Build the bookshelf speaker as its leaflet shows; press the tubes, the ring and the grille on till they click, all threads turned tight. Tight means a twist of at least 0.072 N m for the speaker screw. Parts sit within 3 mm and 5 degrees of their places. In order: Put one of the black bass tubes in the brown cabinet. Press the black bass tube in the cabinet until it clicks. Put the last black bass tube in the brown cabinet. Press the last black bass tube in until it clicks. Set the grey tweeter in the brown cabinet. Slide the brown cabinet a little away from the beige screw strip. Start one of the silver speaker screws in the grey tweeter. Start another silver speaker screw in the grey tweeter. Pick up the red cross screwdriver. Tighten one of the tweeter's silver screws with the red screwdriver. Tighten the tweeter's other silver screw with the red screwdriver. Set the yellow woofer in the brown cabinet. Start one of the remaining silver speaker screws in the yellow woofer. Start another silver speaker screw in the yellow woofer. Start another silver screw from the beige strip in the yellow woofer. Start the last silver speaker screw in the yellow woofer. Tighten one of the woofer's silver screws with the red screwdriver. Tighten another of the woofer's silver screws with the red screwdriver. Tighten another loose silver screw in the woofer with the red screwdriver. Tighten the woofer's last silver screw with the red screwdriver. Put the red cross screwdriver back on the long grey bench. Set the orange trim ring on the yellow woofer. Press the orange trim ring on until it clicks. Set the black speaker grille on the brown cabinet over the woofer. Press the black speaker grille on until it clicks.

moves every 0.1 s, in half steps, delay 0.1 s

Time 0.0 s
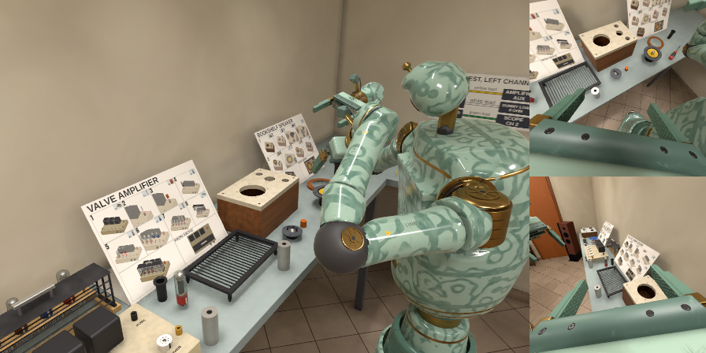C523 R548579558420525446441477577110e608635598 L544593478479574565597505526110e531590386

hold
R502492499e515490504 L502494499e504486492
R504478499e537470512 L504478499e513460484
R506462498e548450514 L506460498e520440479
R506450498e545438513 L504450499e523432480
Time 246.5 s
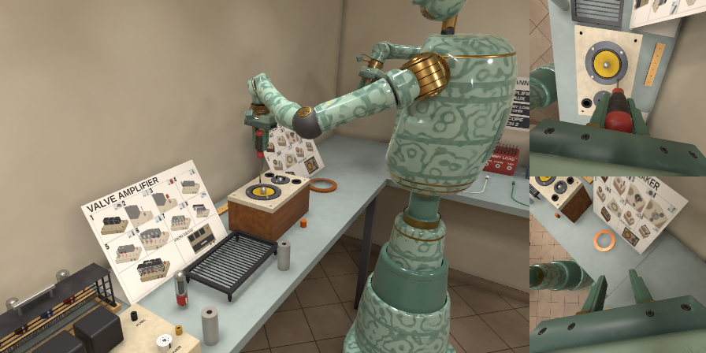C523 R609589688460590482460500592040e701542677 L495612571500600500415500552029e530570510

L502500500502382500500
L498498498502382498500e496490499
L500498500502382498500
L502498502500382500500
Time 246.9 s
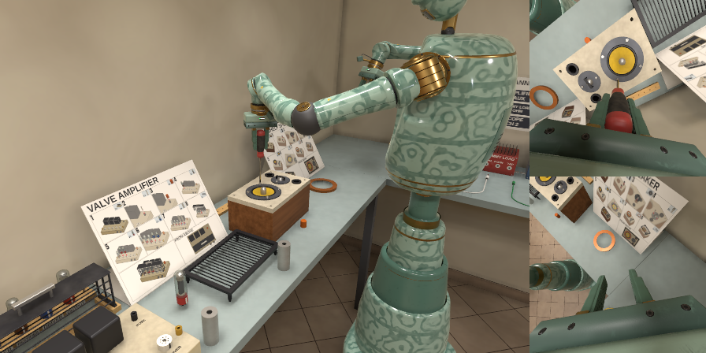C523 R609589688460590482460500592040e701542677 L495612571500600500406500467029e529567508

L500498500500380500500
L502500498502382500500
L502498500502384500500
L500498498502396498500
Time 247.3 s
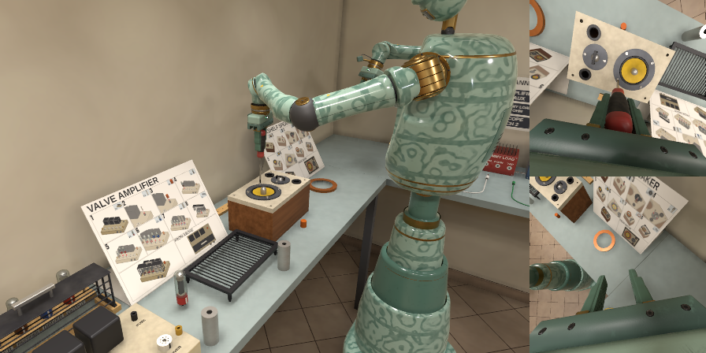C523 R609589688460590482460500592040e701542677 L495612571500600500467500406029e527564507

L500498500500412500500
L500500500500448500500
L500498502500482500500
hold
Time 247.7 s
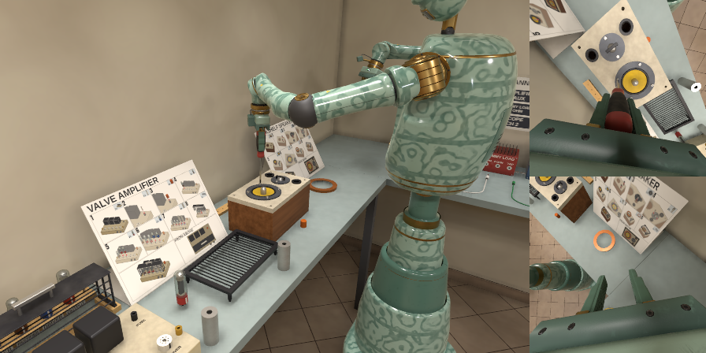C523 R609589688460590482460500592040e701542677 L495612571500600500518500402029e527561507

hold
L500506498
L500512498500506500500
L500508500500542500500e506518501
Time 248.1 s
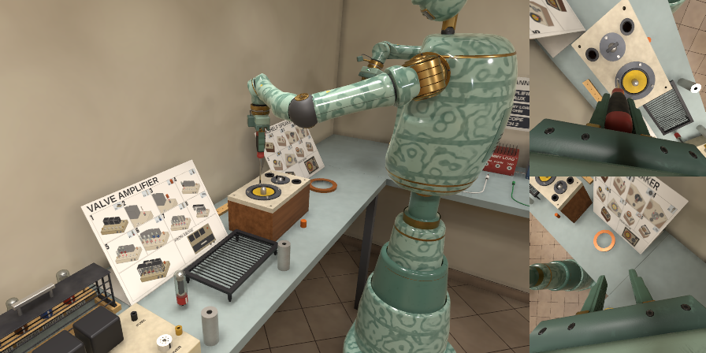C523 R609589688460590482460500592040e701542677 L494613571500600500518500402029e527561507

L500502498500582500500
L500502498500604500500
L504502497500614502500
L504502499498618502500
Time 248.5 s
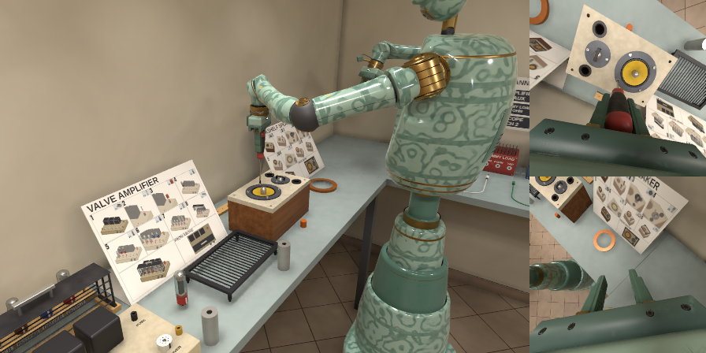C523 R609589688460590482460500592040e701542677 L494613571500600500458500409029e528564508

L500502500498620500500
L502502498498618500500
L502502498498618500500
L500502498498620500500e509520509
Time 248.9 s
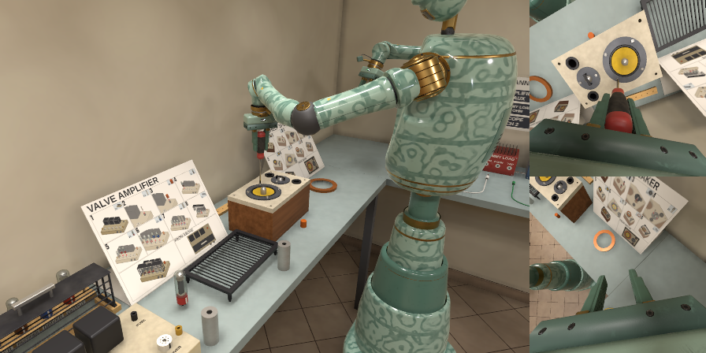C523 R609589688460590482460500592040e701542677 L495613571499600500403500475029e529567508

L500502498498620500500
L500502498498618500500
L500502498498618500500
L500502498498618500500
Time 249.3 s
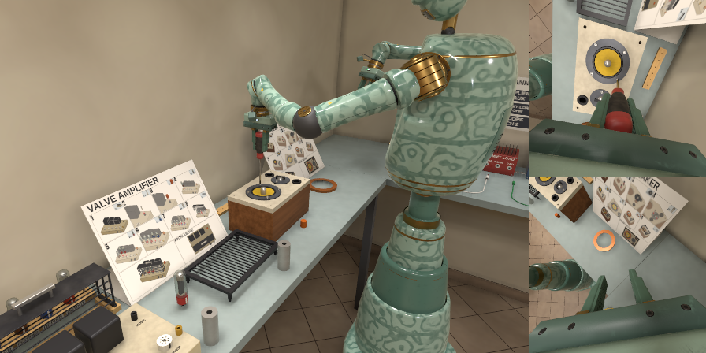C523 R609589688460590482460500592040e701542677 L495613571500600500420500561029e530570509

L502502498498618502500
L502502498498616502500e509518509
L502502498498616502500
L498502498498618500500
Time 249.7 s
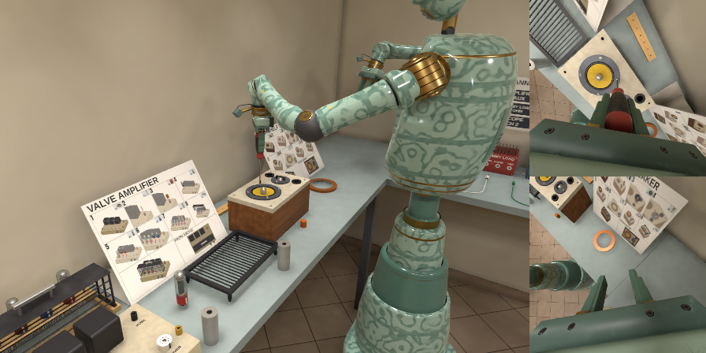C523 R609589688460590482460500592040e701542677 L495614571500600500496500600029e531573511

L498502498498620500500
L500502498498618502500
L500502498498616502500e509518509
L500502498498606502500
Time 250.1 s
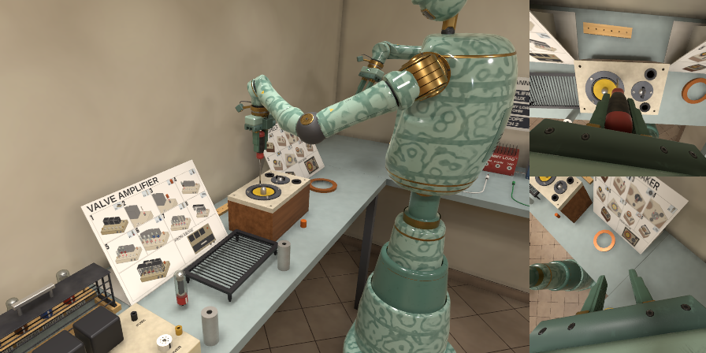C523 R609589688460590482460500592040e701542677 L495614571500600500575500566029e533575512

L500500498498588502500
L498496498500552500500
L498490498500510500500
L498488500498460500500
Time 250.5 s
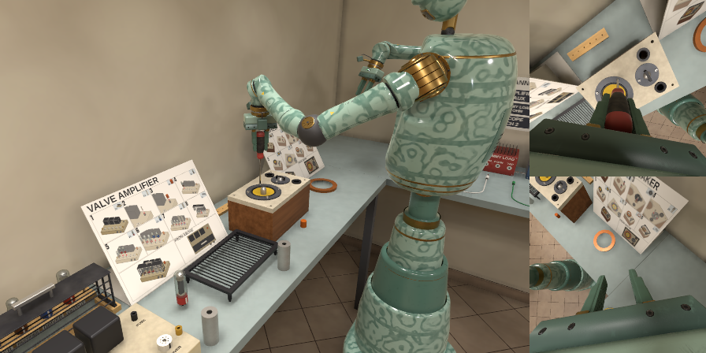C523 R609589688460590482460500592040e701542677 L494613571501600500598499520029e534577514

L504494499500420502500
L502498498502396500500
L502498498502386500500e495490493
L500498500500382500500
